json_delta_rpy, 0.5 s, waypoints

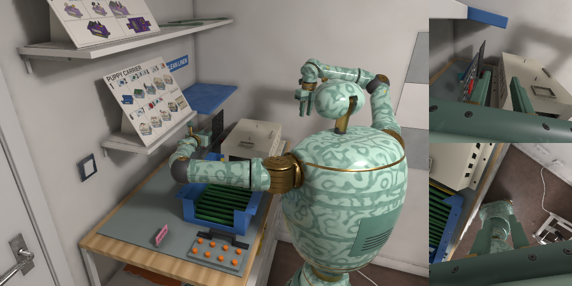R 439 -171 1227, 0 1 -100, -3 -100 -1, 29. L 652 253 1120, 68 -73 -9, -73 -68 1, 35. Base. Camera -582 732 1728, 82 -35 -45, -40 -92 -1

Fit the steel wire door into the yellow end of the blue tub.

{"right": {"rotation": {"roll": 0.0, "pitch": 0.1, "yaw": 0.0}}, "left": {"position": {"x": 50.3, "y": 51.9, "z": -65.5}, "rotation": {"roll": -1.6, "pitch": -2.2, "yaw": 2.9}}}
